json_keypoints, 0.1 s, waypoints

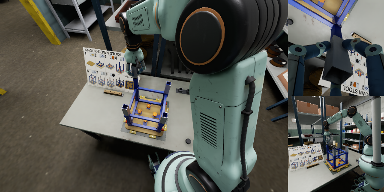R 495 149 345, 0 1 -100, 42 91 1, 26, tips 0 -19 145, 20 10 145, -20 10 145. Base. Camera 42 195 783, 54 -12 -84, -21 -98 0
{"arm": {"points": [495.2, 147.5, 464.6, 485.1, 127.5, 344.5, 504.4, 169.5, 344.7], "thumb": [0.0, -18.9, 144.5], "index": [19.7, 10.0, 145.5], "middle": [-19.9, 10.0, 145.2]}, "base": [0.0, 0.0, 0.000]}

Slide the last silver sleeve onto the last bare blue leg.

{"arm": {"points": [498.0, 146.9, 457.6, 490.9, 133.6, 337.5, 504.2, 162.5, 337.8], "thumb": [0.0, -12.3, 141.2], "index": [5.7, 5.6, 139.4], "middle": [-6.0, 5.6, 139.1]}, "base": [-0.2, 0.2, 0.000]}
